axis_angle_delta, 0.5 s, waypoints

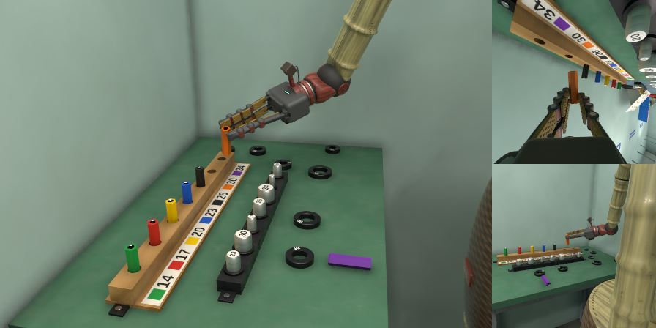R 698 -115 940, 74 61 -29, -67 71 -22, 20. Camera 419 789 1268, 24 -88 -40, -97 -25 -3

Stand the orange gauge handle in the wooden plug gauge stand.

position: 3.5 -0.3 -1.6; rotation: 0.69 0.17 -0.71 17.8; gripper: 1.4
